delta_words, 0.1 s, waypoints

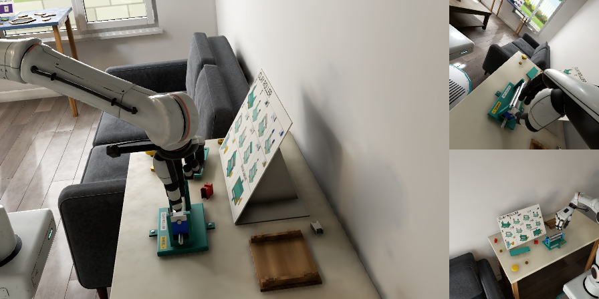R -153 582 938, 2 100 6, -13 -6 99, 31, tips 21 40 176, 33 92 178, 9 92 178, -14 57 94, -31 55 84. Base. Camera 730, -3 45 89, 100 8 0

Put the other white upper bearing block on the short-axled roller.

R right 0 tipaway 0 open 2t500499500i500503501m500500500r500500500l501499499 B500499500
